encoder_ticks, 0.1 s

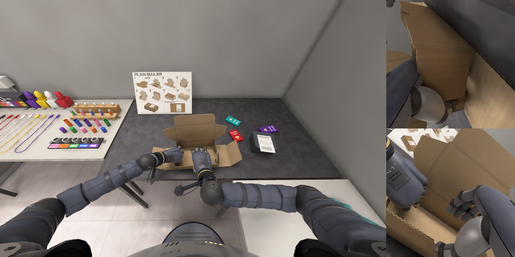R joints 32 29 -84 125 -28 -84 78, 424 -12 111, 45 8 -89, 87 15 46, 50, tips 15 14 124, 21 79 125, 4 79 125, -12 80 122, -28 82 109. L joints 25 41 -59 102 36 -24 -59, 519 90 28, 77 -4 -63, 9 99 5, 0, tips 11 -37 124, 21 -49 125, 5 -49 124, -12 -47 121, -27 -49 110. Torso joints 812. Base. Head 0 48. Camera 126 -1 672, 67 0 -74, 0 -100 0
2415,2376,1093,3465,1735,1098,2938,50,15,14,124,21,79,125,4,79,125,-12,80,122,-28,82,109,2330,2515,1372,3206,2456,1777,1382,0,11,-37,124,21,-49,125,5,-49,124,-12,-47,121,-27,-49,110,812,0,0,2048,2047,2594

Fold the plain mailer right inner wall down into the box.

2390,2353,1070,3401,1663,1136,2976,50,15,15,124,21,79,125,4,80,125,-12,80,121,-28,81,109,2337,2515,1352,3183,2473,1800,1364,0,18,-71,107,19,-30,115,5,-42,120,-11,-44,120,-27,-49,110,811,0,0,2048,2047,2594
